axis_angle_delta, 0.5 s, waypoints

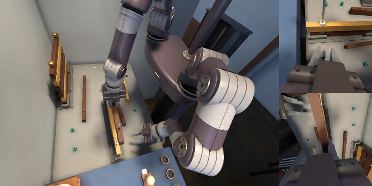R 353 96 994, 0 0 -100, 100 -1 0, 20. L 252 232 826, 63 -17 -76, -26 -97 1, 34. Base. Camera 433 435 1522, -33 -55 -76, -93 30 19

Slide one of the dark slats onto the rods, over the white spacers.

right position: -0.1 0.0 -10.0; rotation: -0.46 -0.88 0.05 2.3; gripper: 0.0
left position: 0.0 0.0 0.0
base: 0.0 0.0 0.0
